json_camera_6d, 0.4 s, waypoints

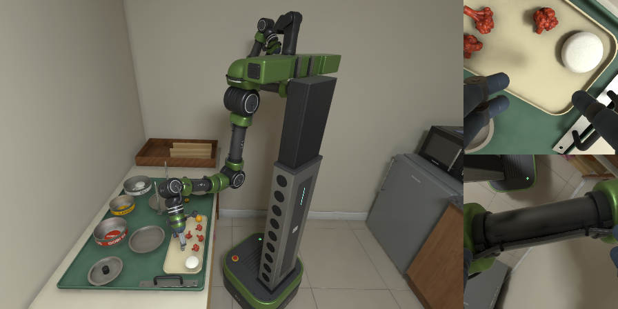R 231 -492 1306, -3 88 48, -66 -37 65, 126, tips 0 -75 146, 12 74 147, -12 74 147. L -216 358 934, -4 87 49, 46 45 -76, 58, tips 0 38 145, 12 -37 147, -12 -37 146. Base. Camera 1697, 3 -88 -48
{"right": {"position": [0.231, -0.492, 1.306], "rotation": [-0.750, 0.295, -0.591, -0.660, -0.374, 0.651], "gripper": 0.126, "thumb": [0.000, -0.075, 0.146], "index": [0.012, 0.074, 0.147], "middle": [-0.012, 0.074, 0.147]}, "left": {"position": [-0.216, 0.358, 0.934], "rotation": [0.886, -0.199, 0.419, 0.462, 0.451, -0.764], "gripper": 0.058, "thumb": [0.000, 0.038, 0.145], "index": [0.012, -0.037, 0.147], "middle": [-0.012, -0.037, 0.146]}, "base": [0.000, 0.000, 0.000]}

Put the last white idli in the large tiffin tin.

{"right": {"position": [0.231, -0.492, 1.306], "rotation": [-0.750, 0.294, -0.592, -0.660, -0.375, 0.651], "gripper": 0.126, "thumb": [0.000, -0.075, 0.146], "index": [0.012, 0.074, 0.147], "middle": [-0.012, 0.074, 0.147]}, "left": {"position": [-0.165, 0.406, 0.919], "rotation": [0.812, -0.260, 0.523, 0.583, 0.406, -0.703], "gripper": 0.058, "thumb": [0.000, 0.038, 0.145], "index": [0.012, -0.036, 0.147], "middle": [-0.012, -0.037, 0.146]}, "base": [0.000, 0.000, 0.000]}
